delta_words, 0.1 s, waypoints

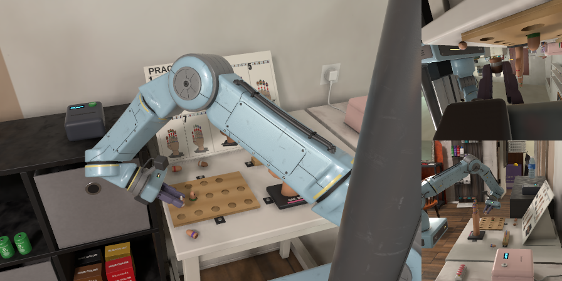R -95 552 644, 84 53 -11, 9 6 99, 16. Base. Camera 608, -2 51 86, 100 3 0

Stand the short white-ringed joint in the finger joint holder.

R left 5 down 16 near 8 tipaway 2 tipright 4 close 9 B500500500
